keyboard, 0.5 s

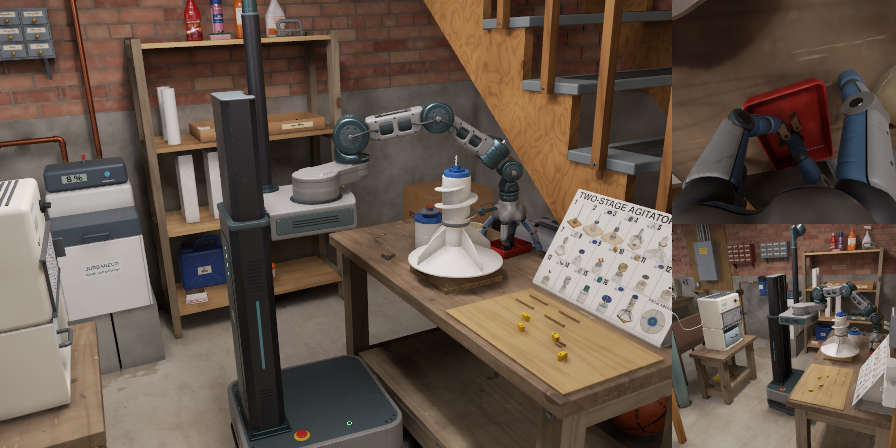R 543 684 1801, 7 99 9, 52 -11 84, 17, tips 0 -18 156, 98 0 156, 0 17 156, -97 0 156. Base. Camera 712, -1 31 95, 100 5 0

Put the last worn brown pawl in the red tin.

> z17 thumb 0 -12 2 index 14 0 -8 middle 0 14 2 ring -16 0 -9
